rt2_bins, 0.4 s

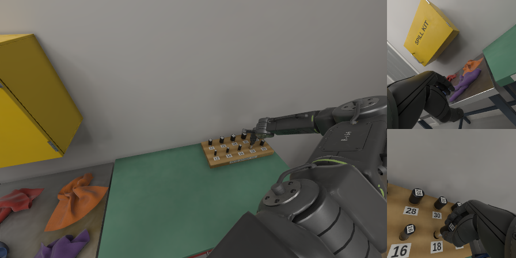R 345 -665 900, 1 -1 -100, 51 -86 1, 11, tips 13 26 104, 21 50 106, 6 50 106, -9 36 47, -18 35 43. L 264 259 900, 50 0 -87, -87 0 -50, 39, tips 13 -14 105, 18 -66 105, 3 -65 105, -11 -65 102, -23 -67 92. Base. Head -40 40. Camera 116 -56 1463, 59 -49 -64, -64 -77 0

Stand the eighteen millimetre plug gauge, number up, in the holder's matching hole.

0 128 128 124 128 128 128 255 128 128 128 128 128 128 128 128 128 128 128 128 128 128 128 128 128 128 128 128 128 131 128 128 128 128 128 128 128 128 128 128 128 128 128 128 128 128 128 128 128 128
